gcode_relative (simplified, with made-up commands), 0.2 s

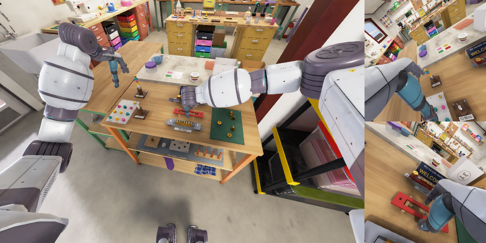R 735 -7 871, -1 0 -100, 98 -18 0, 32, tips 21 22 153, 22 94 154, 8 54 93. L 763 381 1098, 0 0 -100, -100 0 0, 119, tips 21 13 152, 30 -130 154, 6 -130 154. Base. Camera 167 4 1478, 62 4 -79, 6 -100 0

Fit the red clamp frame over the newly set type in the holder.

T1 G91 G1 X-0.6 Y-0.3 Z-4.0 A0.0 B0.0 C0.0 S32.0
